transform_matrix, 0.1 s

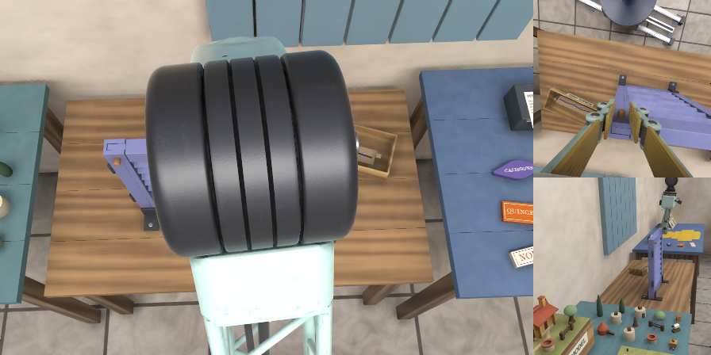R 663 -69 402, 11 -2 -99, 18 98 0, 32. Camera 215 -14 1428, 36 -8 -93, -22 -98 0
matrix: -0.977 0.182 0.110 0.663 0.181 0.983 -0.019 -0.069 -0.112 0.001 -0.994 0.402; gripper: 0.032

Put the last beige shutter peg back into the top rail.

matrix: -0.977 0.182 0.110 0.658 0.181 0.983 -0.019 -0.068 -0.112 0.001 -0.994 0.402
